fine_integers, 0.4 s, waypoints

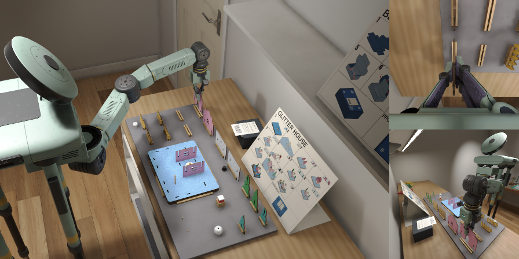R 806 336 131, 0 0 -100, -100 1 0, 3. Base. Camera 173 -1180 1405, 28 69 -67, 93 -36 2
80619,33567,13080,-22094,22273,26,326,0,0,0

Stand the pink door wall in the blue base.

80137,32746,19286,-22097,22274,28,1,0,1,0
